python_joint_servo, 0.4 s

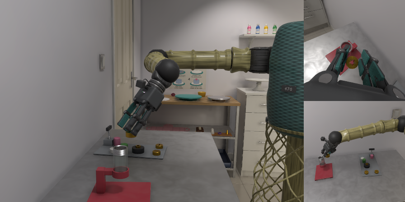R joints 90 45 86 106 50 70 71, 879 -164 221, 66 -3 -76, -3 -100 1, 35. Torso joints 664. Camera 1332 584 448, -58 -80 -16, -81 59 1
arm.servo_j([1.567, 0.777, 1.506, 1.847, 0.874, 1.227, 1.240])
arm.gripper.move(0.035)
torso.move(0.664)

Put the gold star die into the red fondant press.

arm.servo_j([1.568, 0.720, 1.509, 1.786, 0.901, 1.161, 1.151])
arm.gripper.move(0.029)
torso.move(0.663)
